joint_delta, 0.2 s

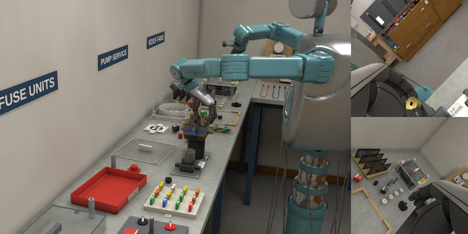R joints 111 62 -99 123 70 -115 129, 427 -361 270, 0 0 -100, 26 -97 0, 96, tips 15 -12 123, 24 105 124, 6 106 125. L joints 98 32 -104 74 118 -107 -142, 453 242 175, 0 0 -100, 100 -7 0, 16, tips 14 -32 124, 24 -63 125, 5 -62 124. Torso joints 326. Base. Camera 166 1733 699, 25 -92 -32, -96 -27 4

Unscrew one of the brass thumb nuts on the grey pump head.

R500500500502501499502500i500500500m500500500 L492528515499534530591485t504473489i498515495m501513494 B500500500
